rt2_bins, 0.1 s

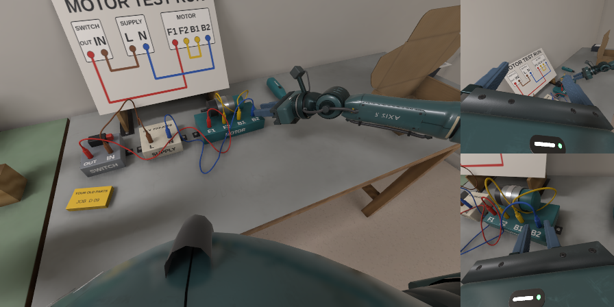R 590 -181 76, 64 59 -49, 68 -73 1, 27. L 354 256 460, 87 -49 -7, -47 -77 -43, 110. Base. Head -9 49. Camera 107 -11 445, 65 -10 -75, -15 -99 0

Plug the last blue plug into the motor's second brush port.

0 114 121 139 128 128 128 191 128 128 128 128 128 128 0 128 128 128 128 128
